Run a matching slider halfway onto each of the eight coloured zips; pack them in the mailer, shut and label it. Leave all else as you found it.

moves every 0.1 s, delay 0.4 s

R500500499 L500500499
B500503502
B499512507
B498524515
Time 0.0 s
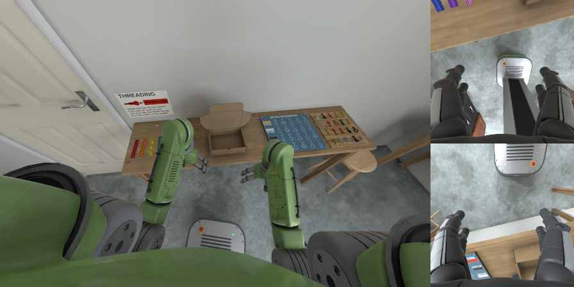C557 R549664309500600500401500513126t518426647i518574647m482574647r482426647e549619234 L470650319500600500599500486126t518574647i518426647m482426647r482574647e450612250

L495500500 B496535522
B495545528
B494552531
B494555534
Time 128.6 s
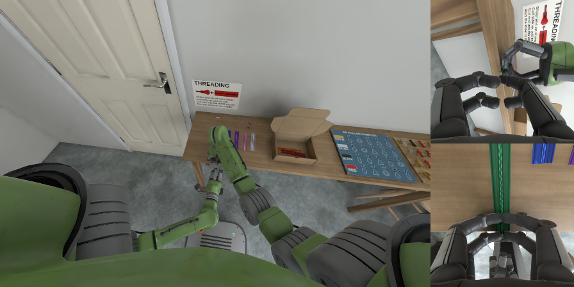C557 R502687347501600504599500489000t518493630i518507630m482509631r482491631e534628275 L501684331515526595520405523000t500499646i518489608m482489609r482512609e427641240

Rt500492501i500508501m500506500r500494500
Rm500506500r500494500
Ri500505501
Rt500499500
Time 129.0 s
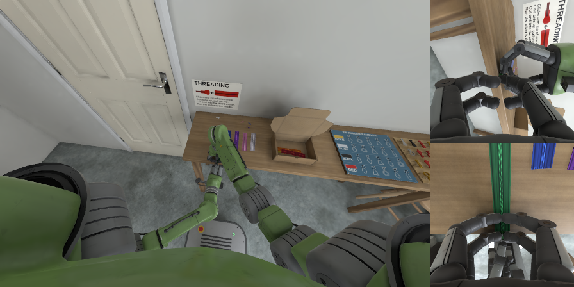C557 R503687348501600504599500489000t518492630i518507630m482509631r482491631e534628275 L501684337515526595520405523000t500499646i518489608m482489609r482512609e430642240

hold
hold
hold
R500497499
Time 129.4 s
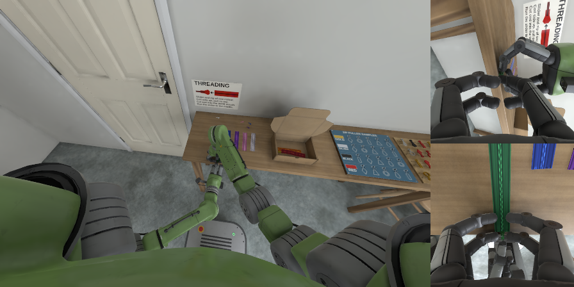C557 R503688348501600504599500489014t518485631i518515631m482515631r482485631e534628275 L501684337515526595520405523000t500499646i518489608m482489609r482512609e430642239

R500495500 L500500500
R501496503 L500500501
R501498507 L501500502
R501502505 L501499502
R501505501 L500499501
R501507499 L500500501
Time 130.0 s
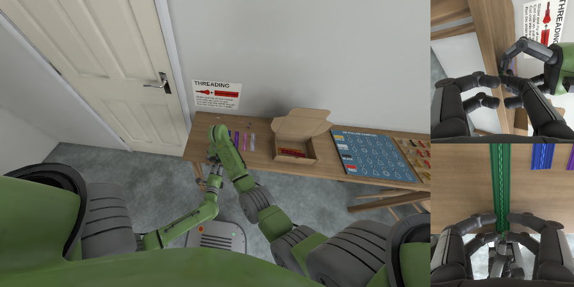C557 R503686348501600504599500489015t518485631i518515631m482515631r482485631e533627275 L501685337515526595520405523000t500499646i518489608m482489609r482512609e430642239

R500506499 L501500501501500501500
R500505498 L501500502
L501501505500500500500
R501504498r500499502 L501501508
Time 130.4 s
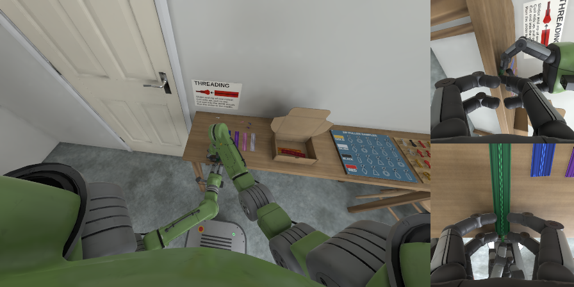C557 R503688350501600504599500489015t518485631i518515631m482515631r482485631e533627277 L501684338515526595520405523000t500499646i518489608m482489609r482512609e431642239

Rm500501502 L501500509
Rr500498502 L501500510
L501500510
L502501510t500500501
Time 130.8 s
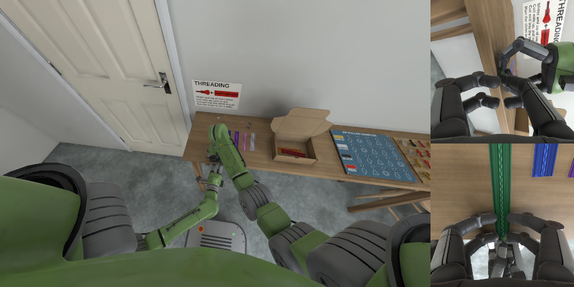C557 R503688350500600504599500489014t518485630i518515630m482515629r482486629e533627277 L502685340515526595520405522000t500500647i518489608m482489609r482512609e433643240

Rm500502503r500497503 L502501510
Rm500503503
Rr500496503 L501500502
R501503497r500496503 L500497500
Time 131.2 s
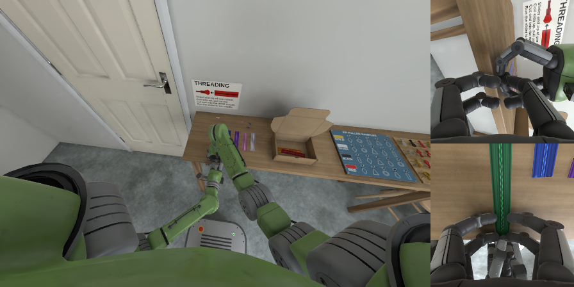C557 R503688351500600504599500489014t518485631i518515630m482514629r482486629e533627278 L502685345515525596520405522000t500500646i518489608m482489609r482512609e435643240

R501502497m500504503 L500494500
R501497498m500504503r500496503 L500492500
R501492498r500496503 L501491499
R500492500 L501494494
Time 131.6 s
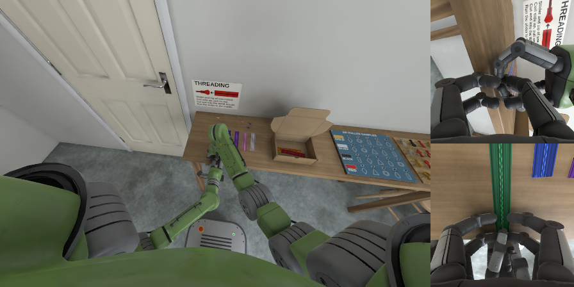C557 R503688350500600504599500489015t518485631i518515631m482514630r482486630e533627277 L502685346515526595520405522000t500501647i518489608m482489609r482512609e436643241

R500494503m500499499r500501499 L502499491
R501498507m500498498r500502498 L502503493
R502501509r500503498 L503506497
R502502507m500498498r500502499 L503507499t500500499
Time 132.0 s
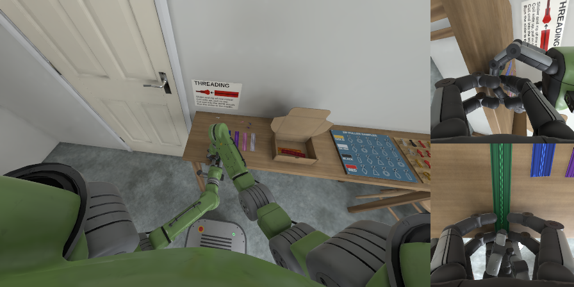C557 R503686350500600504599500489015t518485631i518515631m482517633r482482633e533627277 L502682346515526595520405523000t500500647i518489608m482489609r482512609e435643239

R501503504 L502507499
R500504500 L501505499
R500502499 L500504499
R500501499
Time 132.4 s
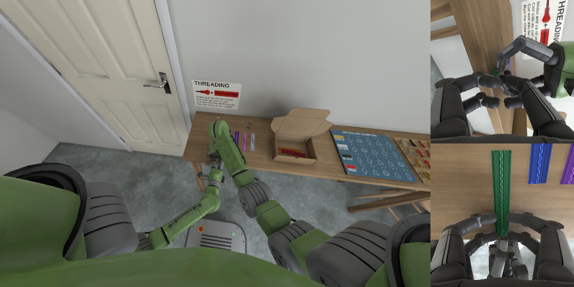C557 R503686353501600504599500489015t518485631i518515631m482516631r482484631e533625280 L503684344515526595520405522000t500500647i518489608m482489609r482512609e435643241

hold
hold
Rt500502500i500497500m500498501r500503500 Lt500497499
Rt500505500i500495500m500495501r500505500
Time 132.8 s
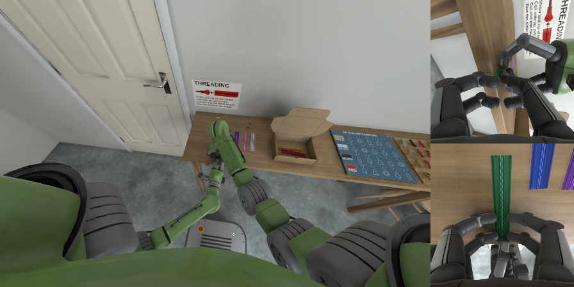C557 R503688354501600504599500489015t518485631i518515631m482515630r482485631e532625280 L503686344515525596520405522000t500502647i518489608m482489609r482512609e436643241

Ri500495500m500495500r500505500 Lt499496499
Rt500504500i500495500m500494500r500506500
Rt500503500i500495500m500494500r500506500 Lt500495499
Rt500504500i500495500m500495500r500506500
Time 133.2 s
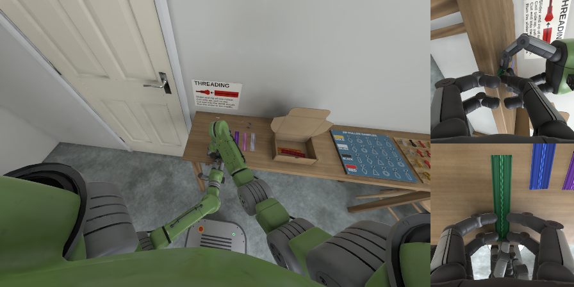C557 R503688354501600504599500489011t518487631i518513631m482514631r482487631e532625280 L503686344515526595520405522000t500502647i518489608m482489609r482512609e436643241

Rt500504500i500495500m500500499r500500499
Rt500504500i500495500m500500499
Rt500505500i500494500 Lt500496498
Rt500505499i500494499
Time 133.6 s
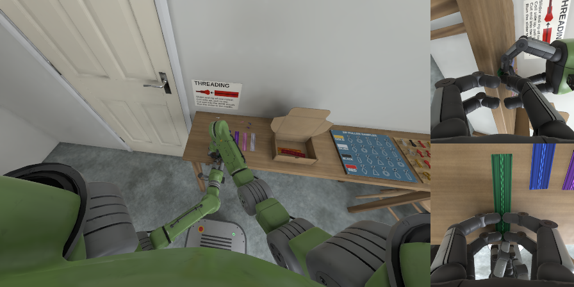C557 R503687354501600504599500489000t518492631i518507631m482509632r482492632e532625281 L503686344515525596520405522000t500501648i518489608m482489609r482512609e436643241

Rt500506498
Rt500503497i500494496m500497499r500503499 Lt500495497
Rt500505496i500491494m500494497r500506497
R501500500
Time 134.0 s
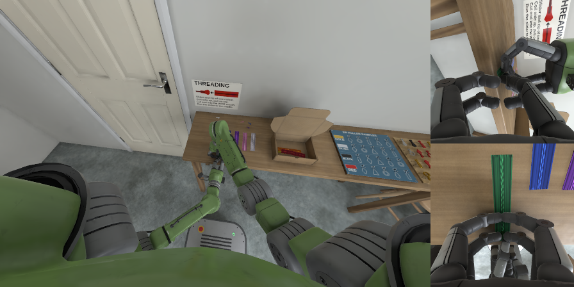C557 R503688354501600504599500489000t518494633i518506633m482509631r482491630e532625281 L503686344515525596520405522000t500501648i518489608m482489609r482512609e436643241

R502500507m500494497 Lt501494497
R502500515
R503500520
R503499521
R503499518 Lt500494498
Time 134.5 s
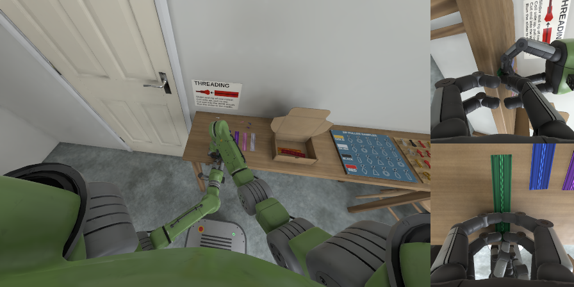C557 R503688355501600504599500489000t518494632i518505632m482509630r482491630e532625282 L503686344515525596520405522000t500501647i518489608m482489609r482512609e436643241

R502499514
R501499508
hold
hold
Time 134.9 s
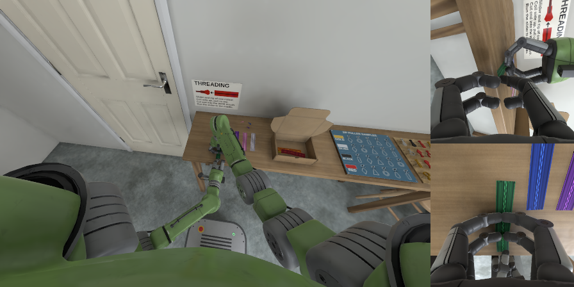C557 R505688364501600503599500489000t518494632i518505632m482509630r482491630e531621289 L504686344515525596520405522000t500501647i518489608m482489609r482512609e436643241

hold
L500497498t501493497
L500493496
R500494499 L498489488
R500487499 L498486482t500501500
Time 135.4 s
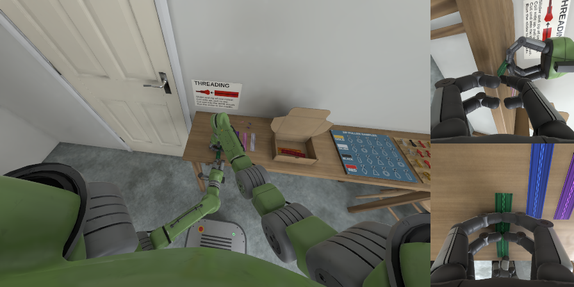C557 R505688366501600504599500489000t518494632i518505632m482509630r482491630e531620291 L504685344515525596520405522000t500501647i518489608m482489609r482512609e436643241

R500478499 L499490486t499505502
R502469499 Lt499505502
R508464498500502501500
R517465498499506501500 Lt500502501
